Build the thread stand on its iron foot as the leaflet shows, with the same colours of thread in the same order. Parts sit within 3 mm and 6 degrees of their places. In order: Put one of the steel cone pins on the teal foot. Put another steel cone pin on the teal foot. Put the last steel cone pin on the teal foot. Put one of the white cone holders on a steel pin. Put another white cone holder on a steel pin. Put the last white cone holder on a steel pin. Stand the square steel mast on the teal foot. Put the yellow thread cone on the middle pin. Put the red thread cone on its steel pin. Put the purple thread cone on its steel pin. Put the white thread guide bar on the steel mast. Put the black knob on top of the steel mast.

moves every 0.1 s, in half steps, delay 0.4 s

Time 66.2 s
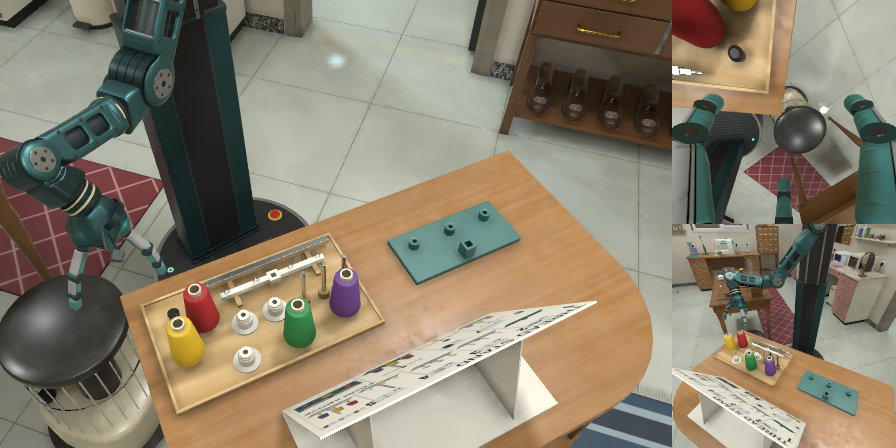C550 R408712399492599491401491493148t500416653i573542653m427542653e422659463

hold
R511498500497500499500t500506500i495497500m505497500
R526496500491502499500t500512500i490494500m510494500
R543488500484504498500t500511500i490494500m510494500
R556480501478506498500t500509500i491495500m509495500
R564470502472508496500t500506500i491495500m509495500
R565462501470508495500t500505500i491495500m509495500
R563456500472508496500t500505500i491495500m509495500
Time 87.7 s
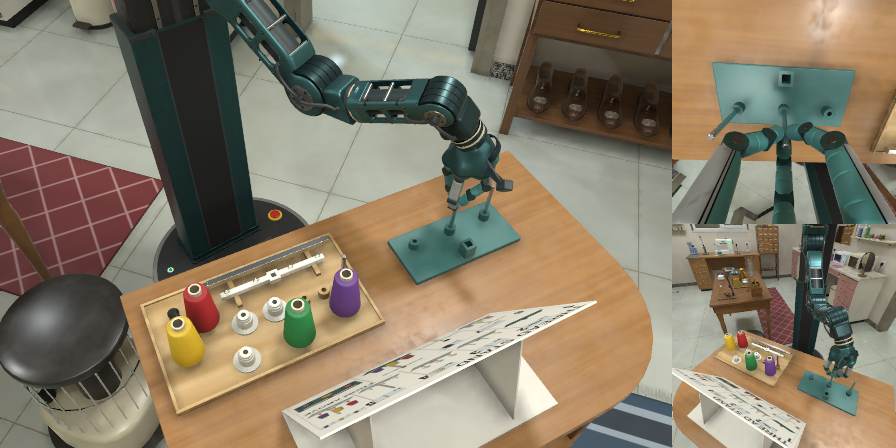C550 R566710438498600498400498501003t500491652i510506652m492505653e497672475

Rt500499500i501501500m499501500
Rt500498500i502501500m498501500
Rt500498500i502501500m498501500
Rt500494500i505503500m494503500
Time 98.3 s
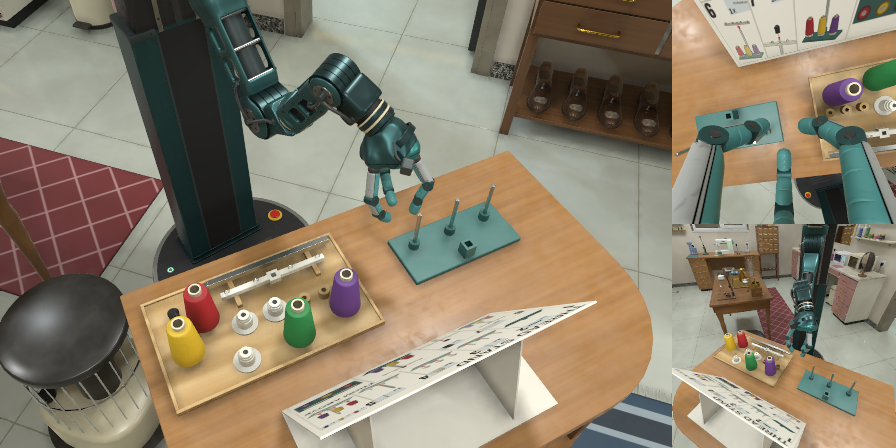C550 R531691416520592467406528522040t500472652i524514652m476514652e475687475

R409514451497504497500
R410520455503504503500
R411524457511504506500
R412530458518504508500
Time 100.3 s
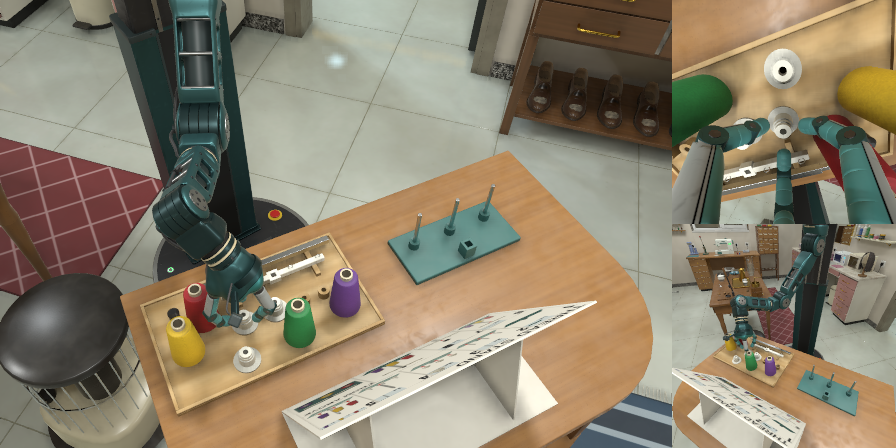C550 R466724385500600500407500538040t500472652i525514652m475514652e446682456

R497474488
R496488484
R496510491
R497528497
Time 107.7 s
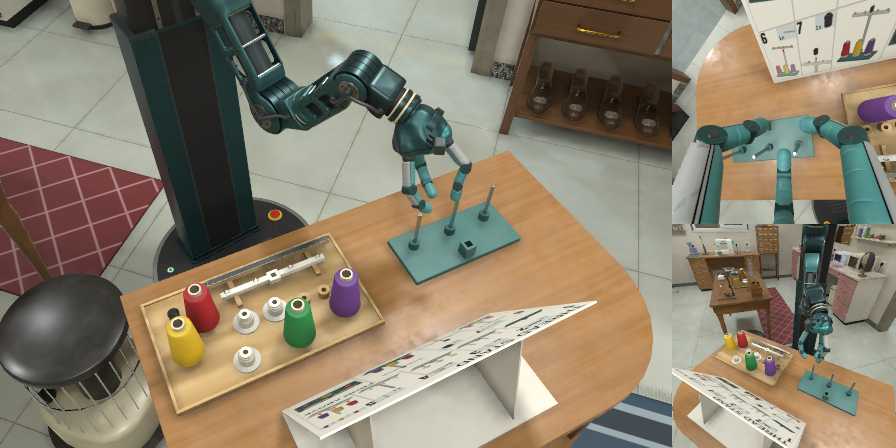C550 R548687418533585459411542516042t500471652i526515653m476514652e477688479

R406512456505508502500
R405516457510506504500
R405518457514506507500
R406520461518506512500
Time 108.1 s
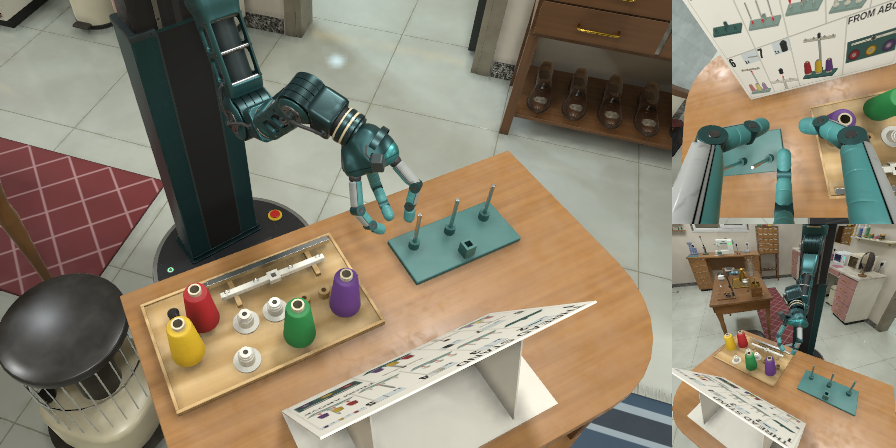C550 R527688406537580452415549517040t500471652i525514652m475514652e464693479

R408524464521506515500
R406530465524506516500
R409536468527506517500
R411544472527504519500
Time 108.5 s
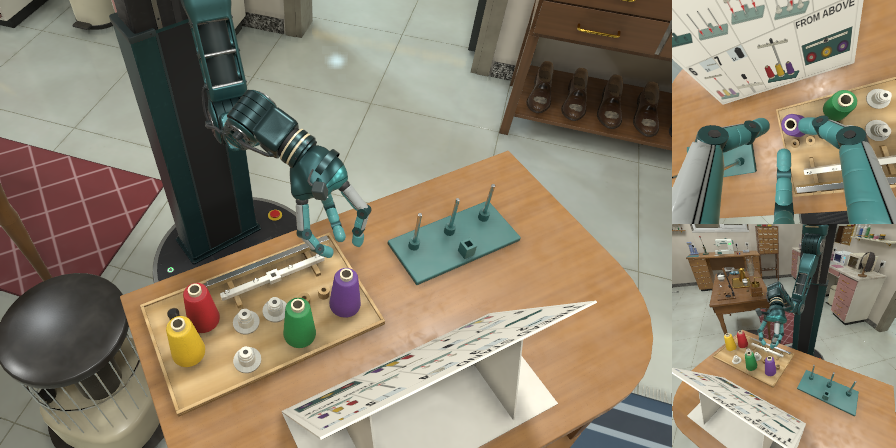C550 R506691397532584456414546524040t500472652i525514653m475514652e456693475

R418556475527504519500
R429566479529506518500
R447572487527504519500
R464570491522502517500
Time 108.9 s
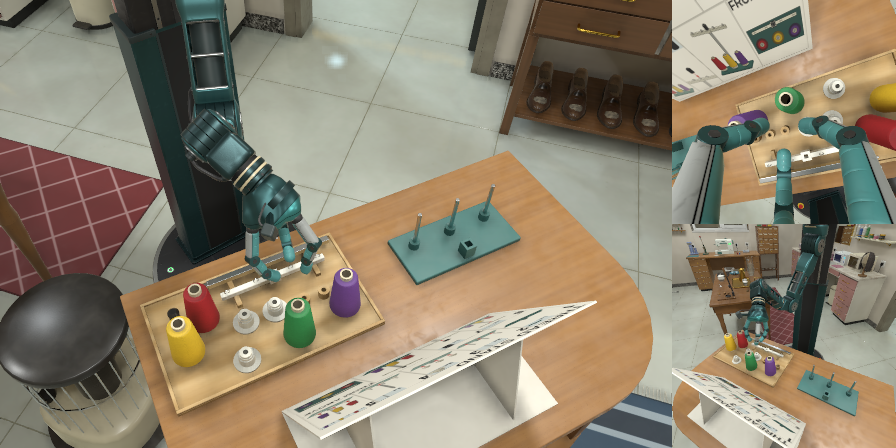C550 R485698390521593471411530535040t500472652i525514653m475514652e450688466

R482558494515502511500
R493542499510502509500
R500520500
hold
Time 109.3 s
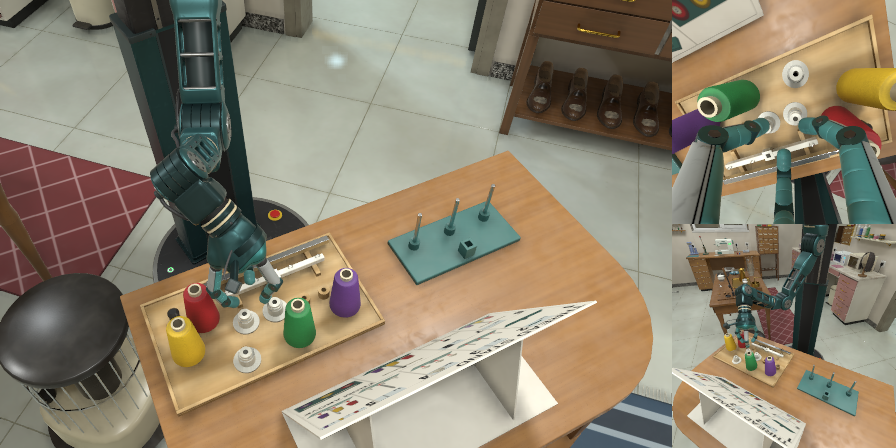C550 R469712386507599491410510542040t500472652i525514653m475514652e446684459

R501500502500500500500
hold
R500502500
R500514500
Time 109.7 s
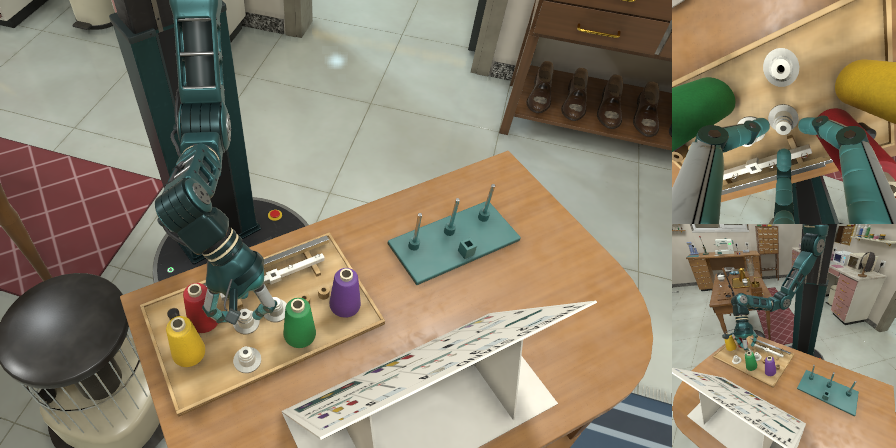C550 R466722386500600500410500543040t500472652i525514653m475514652e447682457

R500526500
R500532500
R500532500t500502500i497499500m502499500
R500524500t500504500i496497500m504498500
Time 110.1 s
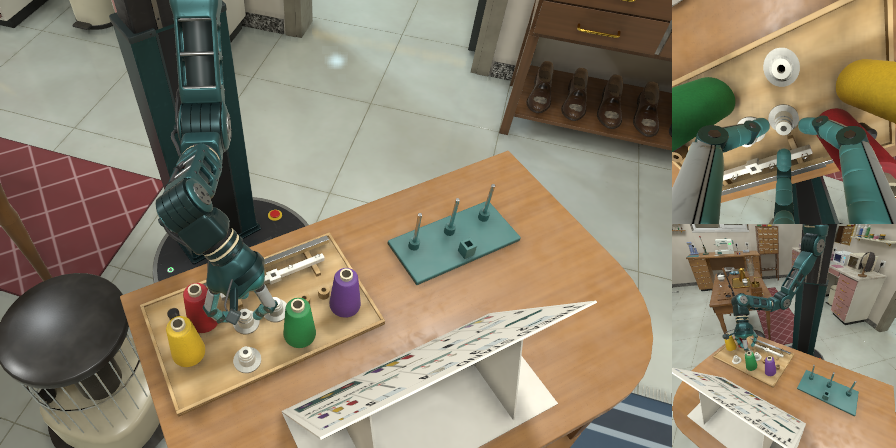C550 R466722386500600500410500543040t500472652i525514653m475514652e447682457

R500514500
R500506500t500504500i495497500m504498500
Rt500504500i495497500m504498500
Rt500504500m504498500
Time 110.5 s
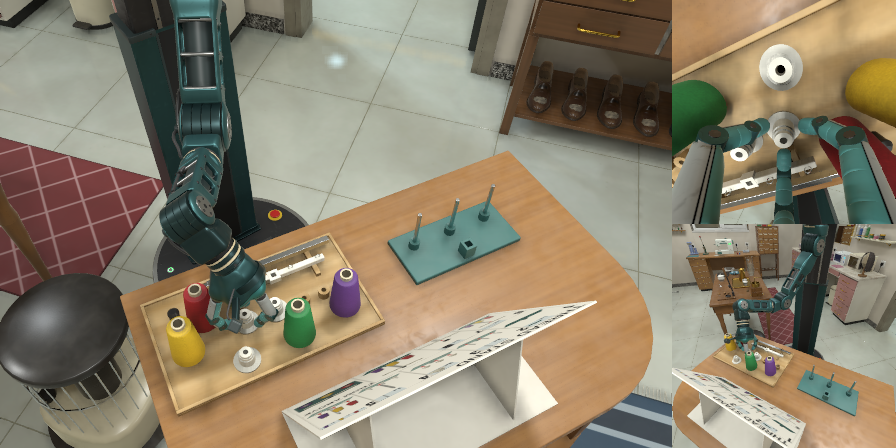C550 R466729386500600500410500543038t500473652i524514653m476514652e447683458

Rt500504501i495497500m504498501
Rt500502500i498499499m501499500
Rt500505498i492495496m507496497
R500498500t500511494i485491491m515491491
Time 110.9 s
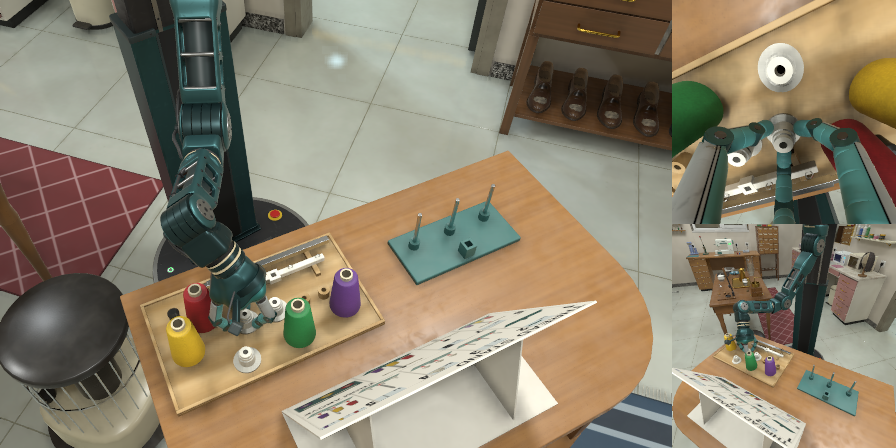C550 R466730386500600500410500543029t500477652i519511653m480512652e447683458

R500478500t500515492i479488488m520488488
R502450499i481489488
R504422500i481489489
R510404503
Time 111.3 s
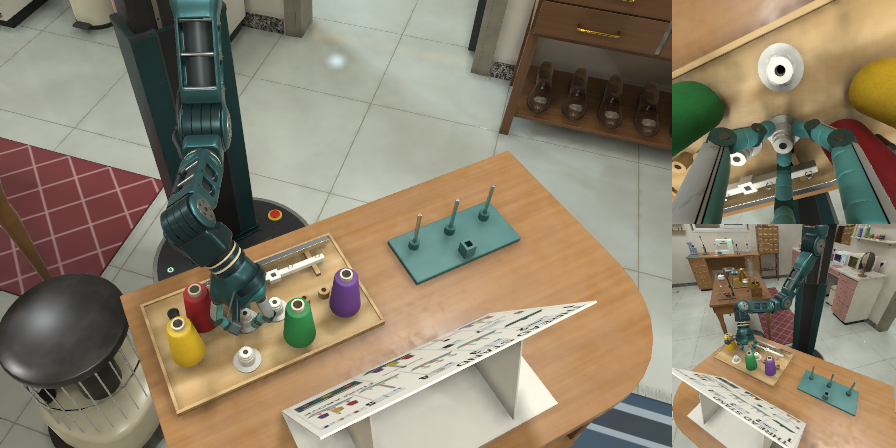C550 R466730386500600500410500543024t500479652i516510652m482510653e447683458

R527400508502498499500
R547406513502496499500
R567418520500494500500
R580430527500494500500
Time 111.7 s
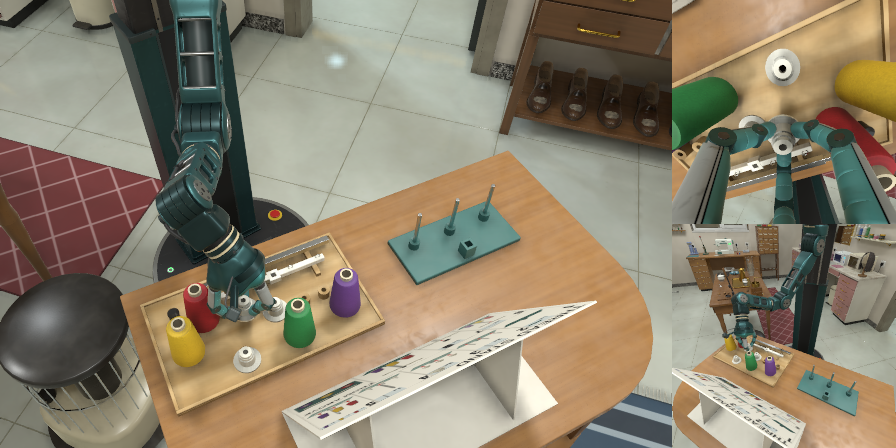C550 R467718386500600500410500543021t500481651i515509652m483510652e447682456

R589442533500494500500
R594450535503494501500
R598460538503494501500
R598466540500494500500
